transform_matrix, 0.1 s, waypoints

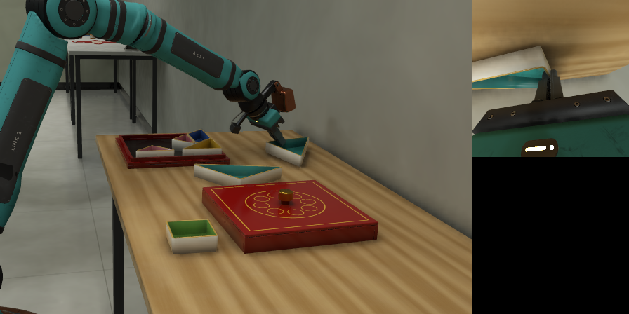R 941 -213 36, 62 -22 -75, 33 94 1, 4. Camera -533 -1137 458, 78 57 -27, 60 -80 4
matrix: -0.706 0.333 0.625 0.941 0.253 0.943 -0.217 -0.213 -0.661 0.005 -0.750 0.036; gripper: 0.004

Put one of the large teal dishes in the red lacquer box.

matrix: -0.706 0.333 0.625 0.935 0.251 0.943 -0.219 -0.205 -0.662 0.002 -0.749 0.071; gripper: 0.000
